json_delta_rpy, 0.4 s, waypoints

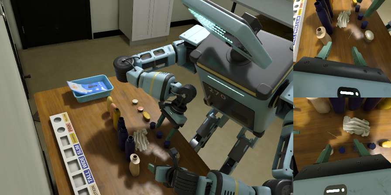R 375 -118 803, 39 -11 -91, -19 -98 4, 71. L 512 -3 788, -26 -74 -63, -82 51 -26, 64. Base. Camera 989 350 1598, -56 -54 -62, -73 68 7

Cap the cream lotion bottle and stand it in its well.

{"right": {"position": {"x": -9.0, "y": 84.4, "z": -33.2}, "rotation": {"roll": 0.2, "pitch": -10.4, "yaw": -3.6}}, "left": {"position": {"x": 61.5, "y": -37.9, "z": -44.3}, "rotation": {"roll": -12.7, "pitch": 24.3, "yaw": 7.5}}, "base": {"forward": -0.1, "left": 0.0, "turn_left": 0.0}}
